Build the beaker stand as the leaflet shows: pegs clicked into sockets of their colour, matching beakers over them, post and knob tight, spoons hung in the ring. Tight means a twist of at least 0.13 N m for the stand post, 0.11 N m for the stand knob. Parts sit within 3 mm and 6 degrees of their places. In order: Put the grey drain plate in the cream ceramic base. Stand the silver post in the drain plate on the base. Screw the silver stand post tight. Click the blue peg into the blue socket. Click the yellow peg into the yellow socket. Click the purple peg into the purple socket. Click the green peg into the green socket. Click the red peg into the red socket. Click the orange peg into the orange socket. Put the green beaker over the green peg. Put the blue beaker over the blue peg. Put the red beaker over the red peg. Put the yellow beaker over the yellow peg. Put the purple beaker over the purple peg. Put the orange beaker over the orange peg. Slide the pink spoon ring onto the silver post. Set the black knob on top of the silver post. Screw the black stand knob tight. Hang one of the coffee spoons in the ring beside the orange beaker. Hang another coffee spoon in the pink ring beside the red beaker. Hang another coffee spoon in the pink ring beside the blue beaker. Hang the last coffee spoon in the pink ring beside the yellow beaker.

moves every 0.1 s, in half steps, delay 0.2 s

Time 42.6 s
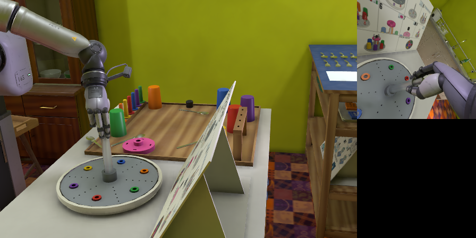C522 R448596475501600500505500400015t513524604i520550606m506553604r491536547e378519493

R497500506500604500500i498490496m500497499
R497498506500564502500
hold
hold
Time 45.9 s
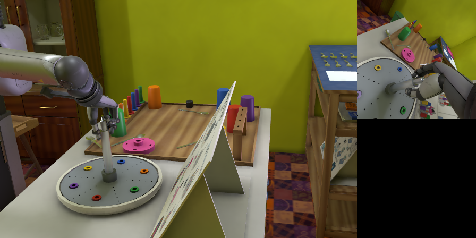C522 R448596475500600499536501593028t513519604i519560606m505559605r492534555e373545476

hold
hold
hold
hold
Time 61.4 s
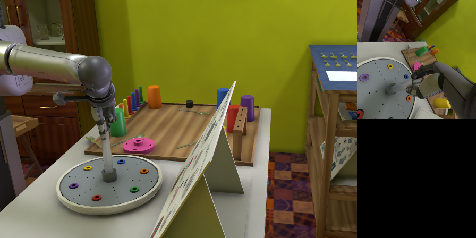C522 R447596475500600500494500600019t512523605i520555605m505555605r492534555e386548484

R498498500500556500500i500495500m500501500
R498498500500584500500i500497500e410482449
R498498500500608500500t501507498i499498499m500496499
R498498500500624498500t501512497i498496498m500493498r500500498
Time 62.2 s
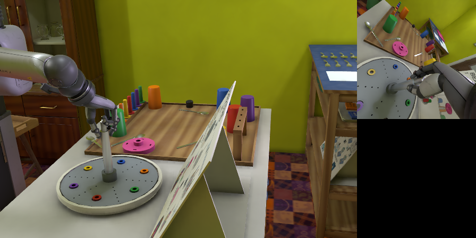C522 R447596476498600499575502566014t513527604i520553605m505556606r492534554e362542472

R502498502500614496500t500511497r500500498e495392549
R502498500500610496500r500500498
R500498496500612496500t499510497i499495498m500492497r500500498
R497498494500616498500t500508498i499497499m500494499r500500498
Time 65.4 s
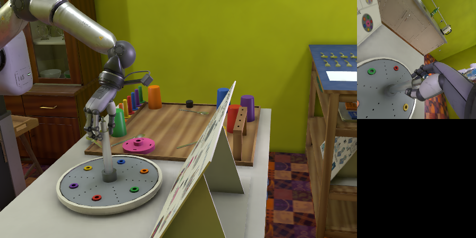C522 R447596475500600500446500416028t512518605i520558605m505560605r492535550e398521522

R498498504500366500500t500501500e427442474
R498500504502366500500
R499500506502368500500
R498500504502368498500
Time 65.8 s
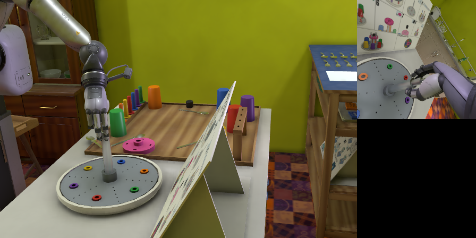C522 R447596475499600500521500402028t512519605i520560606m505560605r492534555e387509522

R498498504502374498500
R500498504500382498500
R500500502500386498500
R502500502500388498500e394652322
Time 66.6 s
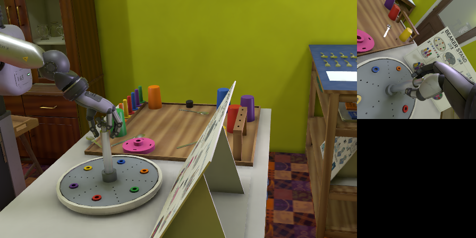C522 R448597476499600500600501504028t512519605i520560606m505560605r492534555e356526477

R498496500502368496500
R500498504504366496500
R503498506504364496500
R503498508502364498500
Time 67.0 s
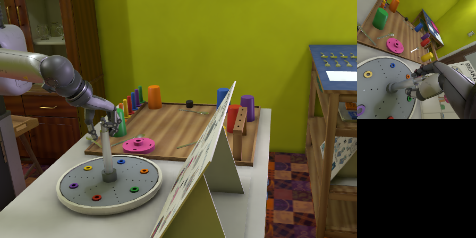C522 R447596475498600500573501569028t512519605i520560606m505560605r492534555e359541472

R501498506502372498500
R499496506502408498500
R497496506502450500500
hold
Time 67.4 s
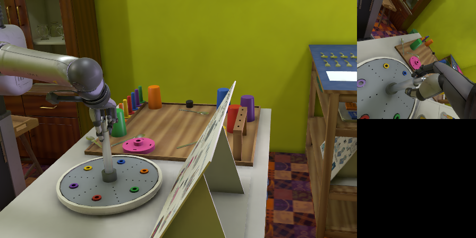C522 R447597475500600500506500600028t512519605i520560606m505560605r492534555e380546480

hold
hold
hold
hold
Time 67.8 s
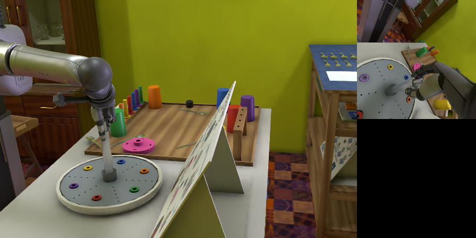C522 R447596475500600501492499600028t512519605i520560606m505560605r492534555e387548484

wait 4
Rt500505500i500493500m500495500
R500498502498504500500
R500498500498508500500t500505500i500493500m500495500
R498498502498512498500t500505500i500493500m500495500
R498498502498522498500t500499500i500493500m500495500
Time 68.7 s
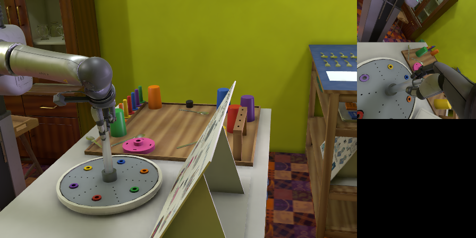C522 R447596475500600500493500600020t512523605i520554606m505556605r492534555e387548484

R498498502500536500500t500503499i499497499m500498499
R498498500500562500500t501510497i498496498m500497498r500500499e433488457
R500498498500590500500t502516495i498494497m499495497r500500497
R500498500500612498500m499493497
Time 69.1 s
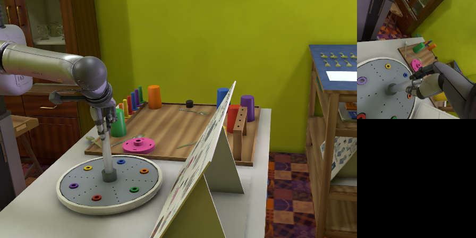C522 R447596476500600500508500600017t512523605i521551606m506554606r492534555e383546481

R500498502500624498500t502512496i499492497
R500498502500630498500i498491497r500500498
R500498500500630498500t501511497r500500498
R500498500502626496500r500500498e432452499
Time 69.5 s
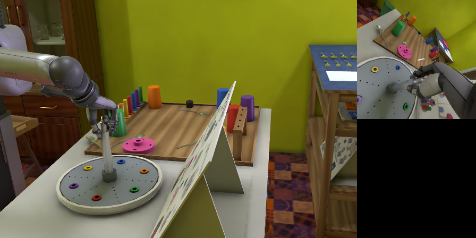C522 R447597475499600499565502576014t513526604i521552606m505555605r492534552e366543473

R502498502502620496500
R502498502500614496500r500500498e504380560
R500498500500610496500
R498496496500608498500
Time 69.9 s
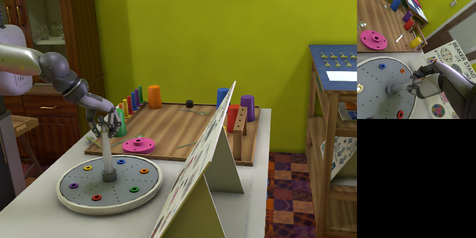C522 R448597476499600500599501515015t513526604i520552606m505554605r492534550e354535472

R498496496500612498500r500501498
R498496496500616498500
R498496496500620498500
R498496496498624496500
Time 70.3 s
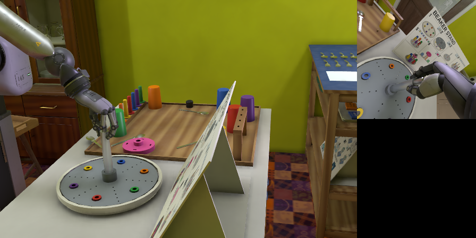C522 R448597476499600500589501454015t513525604i520552606m505554605r492534548e365510493

R496496496498628498500r500501500
R496498498498630498500
R496500500500632500500t499514496m501497499
R496500502500632500500
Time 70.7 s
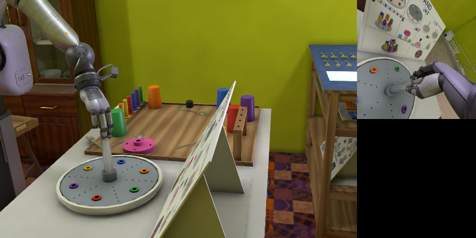C522 R448596475500600500537500407015t514524605i520551606m505552604r492535547e382506520

R496500502502630500500e565570503
R496500504502630500500i499495498m500498499r500501499
R496500504502630500500
R496500504502630500500
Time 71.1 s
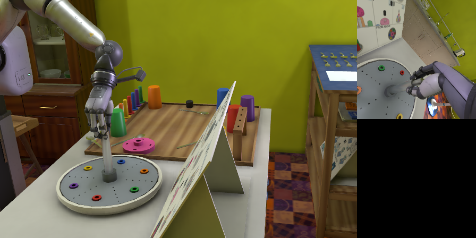C522 R448596475501600499464499407015t511523605i520550605m506552605r492535547e394515526

R496500504504608500500t504516495
R494500505504568502500
hold
hold
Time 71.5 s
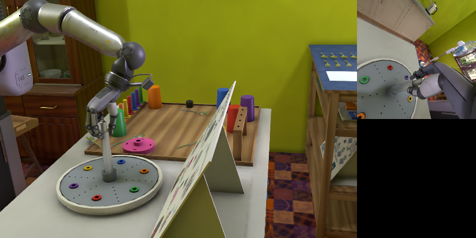C522 R448596475501600498413500451015t509524604i520550605m505554605r492536546e403529521

R496498504502504500500
hold
hold
R496498502502498500500t503511497i499495499
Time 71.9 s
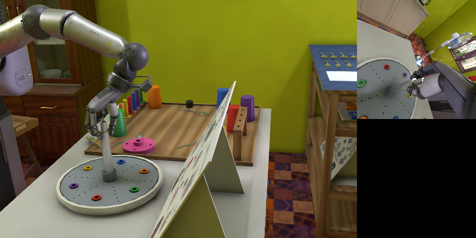C522 R448596475500600499409500458015t511525604i520551605m505553605r492536546e404533519

R496498502502494500500t501504499i500498499m500499499
R496498502502486500500t500499500i500501500m500501500
R496498502502474500500t499498500i500502500m500503500
R498498502500440500500t499497500i500504500m500504501e478448520
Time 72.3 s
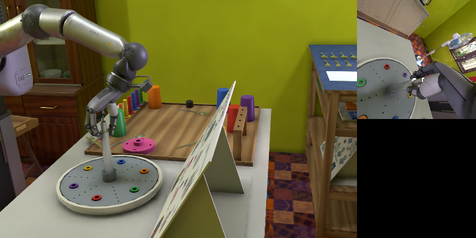C522 R448596475500600500410500457016t511524604i520551605m505553604r492536546e404533519

R498498502500406500500t500497500i500505500m500505500
R498496504500382500500t501496500i500506500r500499504
R496496504500372500500m500502500r500497505
R498498504500368500500t501499500r500498506e435418513
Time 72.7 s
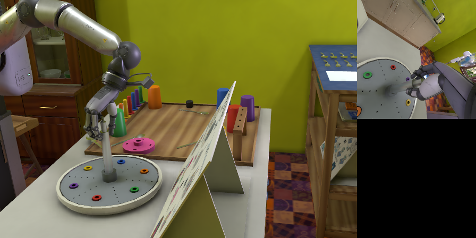C522 R448597475500600501432500427024t511520605i520556605m505558605r492536546e401526522

R498498504500366498500r500499505
R498498504500366498500t501501500r500500504
R498498504500366498500e429450455
R498500504500368500500
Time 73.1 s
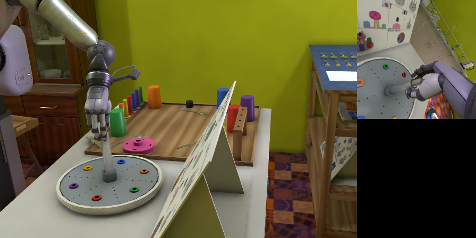C522 R448596475500600500501500400028t512518605i520559605m505559605r492534553e391512525

R498500504500370500500r500500501
R498500504500376498500
R500498504500386498500
R500498504500392498500
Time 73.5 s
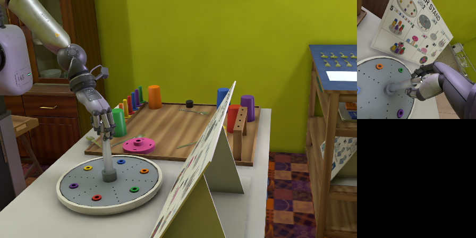C522 R447597475499600501570501429027t512519605i520559605m505559605r492534555e379505515

R502498502500392498500
R500498500500390498500e411670345
R498498498500386498500
R496498496500382498500
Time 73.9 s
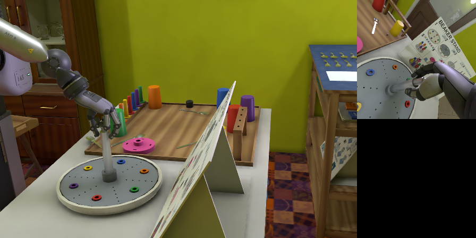C522 R448597476499600500599501485027t512519605i520559605m505559605r492534556e360517485

R496496496500376498500
R498496500502370498500
R500496502502366498500
R503496506502364496500
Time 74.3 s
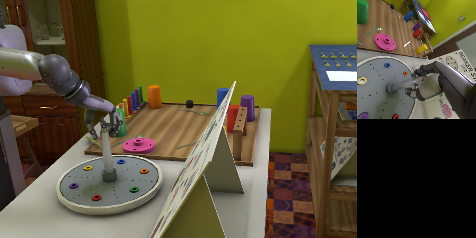C522 R447597475498600500586502550027t512519605i520559605m505559605r492534556e356539471

R501498506502364496500
R501498506502368498500
R499498506502400500500
R499496508502442500500
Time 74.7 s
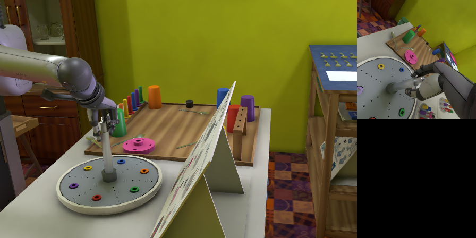C522 R447597475500600499526501596027t512519605i520559605m505559605r492534556e373544476

hold
hold
hold
hold
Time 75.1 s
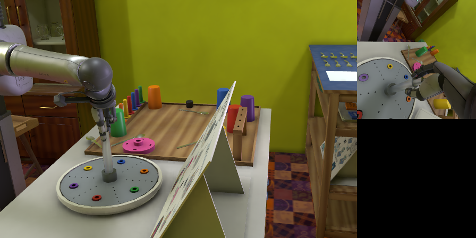C522 R447597476500600501492499600027t512519605i520559605m505559605r492534556e386548484

hold
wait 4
Rt500505500i500495500m500495500
R498498500500502500500
R498498500500506500500t500505500i500495500
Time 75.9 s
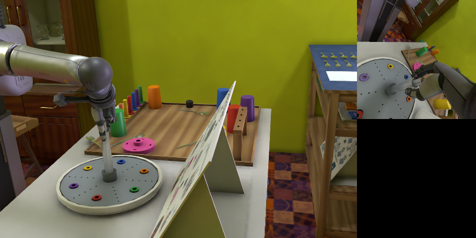C522 R447596476500600501492500600027t512519605i520559605m505559605r492534556e387548484

R498498500498512500500t500505500i499494500m500495500
R498498502498520500500i500495500m499500500
R498498502498534500500t500499500
R498498502500556500500t501505499i499498499m500497499
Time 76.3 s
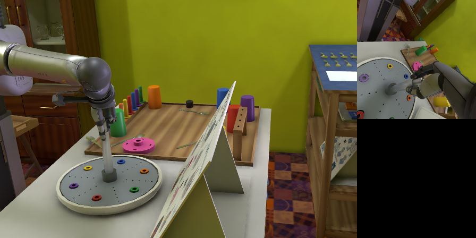C522 R447596475500600500496500600017t512524605i520553606m505555606r492534556e386548483

R498498500500584500500t501510497i499496498m500494498r500500497e408484448
R498498500500608500500m500495498
R498498500500622498500t501510497i499495498m500495498
R500498502500628498500t502510497i498494498m500493498r500500498
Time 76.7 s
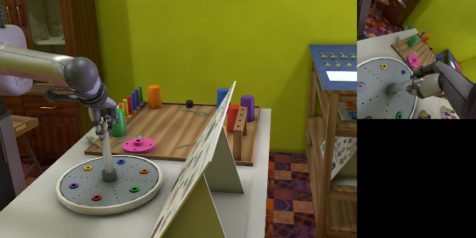C522 R447597475499600499531501595015t512526604i520553605m505555605r492534554e377545478

R500498502500630496500t502510497i498492498m500492497r500500498
R500498502502628496500t502511497m500491497r500500498
R500498500502620496500i498491497m500492497r500500498
R502498502502610496500t500512496r500500498e497390551
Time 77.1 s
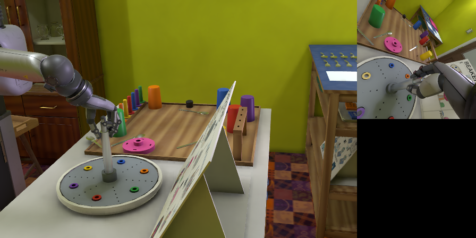C522 R447597475499600499587502550015t513526604i520553606m505555605r492534551e358541471

R500498500500606498500r500500498
R498498498500608498500t500511496i499494498m500494498r500501498
R498498496500610498500t501509497i499496499m500496498
R498496496500612498500
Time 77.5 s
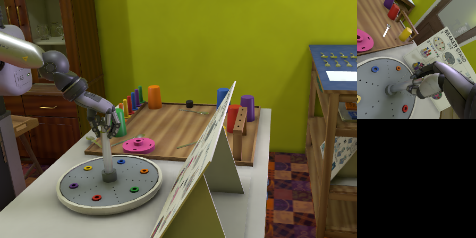C522 R448597476499600500599501488015t512526604i520552605m505554605r492534549e356525478

R498496496500614498500t501510497i499495498m500494498r500501499
R498496496498620498500t501511497i499493498
R498496496498626498500t500513497m500493498e583512616
R498496498498628498500t500513496
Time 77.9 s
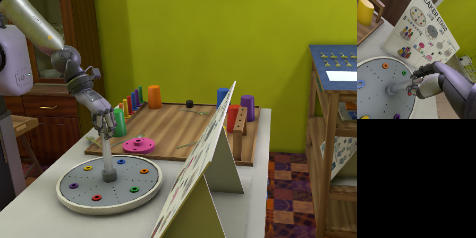C522 R448597476500600501572501431015t514526604i520553605m505554605r492535548e374505509

R498498500500630500500t500515496m500495498
R496500500500630500500t500515495m500497498
R496500502502630500500
R496500502502630500500e561576491
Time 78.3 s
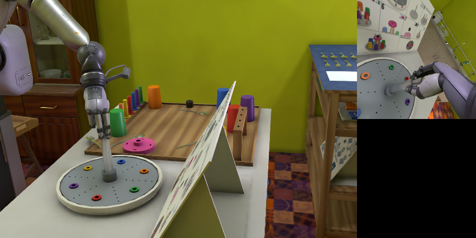C522 R448596475500600500507499400015t513523605i521551605m505551604r492536547e388508525

R496500502502630500500
R496500502502630502500
R496500504502622502500
R496500504502584502500t505516495i499496499m499496499
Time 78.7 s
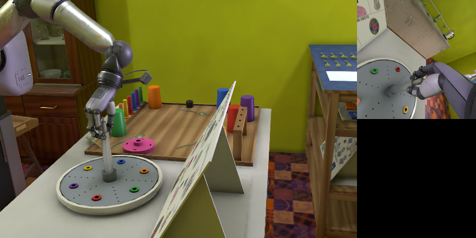C522 R448597475501600499438500422015t511524604i520550605m506553604r492536547e398520526

R494498505502546502500
hold
R494498503504506500500
hold
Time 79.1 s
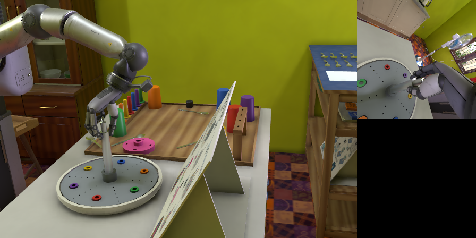C522 R448597475500600498410499457015t511524604i520551605m505553605r492536547e404533520

Rt503515496
R496498502502498500500t501507498i499497499m500498499
Rt500499500i500501500m500501500
R496500502502490500500t500498500i500502500m500502500
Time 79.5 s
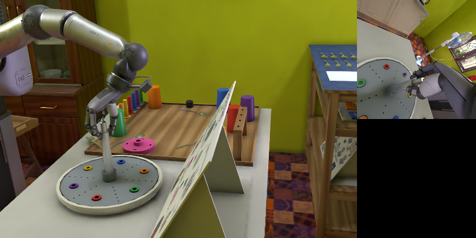C522 R448597475500600499409500459015t512524604i520551605m505553605r492536547e404533519

R496500502502482500500t500498500i500503500m500503500
R498498502502454500500t500497500i500504500m500504500
R498498502500422500500t500496500i500507500m500504500r500499502e471434529
R498496502500392500500i500505500m500504501r500499504
